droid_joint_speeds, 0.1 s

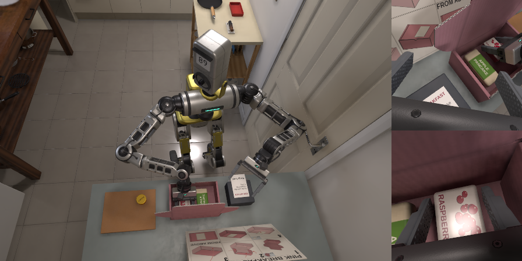R joints 66 54 -73 118 -146 79 73, 527 -231 878, 70 -11 -71, -16 -99 0, 64. L joints 83 37 -60 106 80 -65 14, 510 22 1071, 47 -65 -61, -81 -59 0, 110. Torso joints 332. Base. Camera 724 -302 2018, -47 18 -86, 24 97 6

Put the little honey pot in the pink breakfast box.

[0.39, 0.03, -0.03, 0.06, 0.35, 0.17, -0.06, 0.42, 0.00, 0.00, 0.00, 0.00, 0.00, 0.00, 0.00, 0.00, 0.001, 0.000, 0.000, 0.00]
